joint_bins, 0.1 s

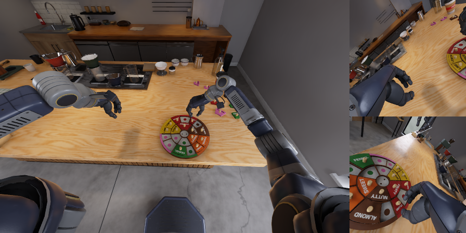R joints 26 64 -58 62 83 -84 -62, 569 -98 1020, 3 -1 -100, 6 100 0, 20, tips 15 29 124, 24 64 125, 6 64 126, -10 40 66, -21 39 60. L joints 79 100 -79 119 78 -67 45, 446 273 1152, 0 0 -100, -100 1 0, 15, tips 15 -32 125, 24 -62 126, 6 -61 125, -9 -40 66, -21 -39 59. Torso joints 674. Base. Camera 111 4 1532, 65 2 -76, 3 -100 0

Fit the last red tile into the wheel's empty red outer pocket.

130 128 129 127 119 136 146 54 128 128 128 128 128 128 128 128 128 128 128 128 128 128 128 128 128 128 128 128 128 128 40 128 128 128 128 128 128 128 128 128 128 128 128 128 128 128 128 128 128 128
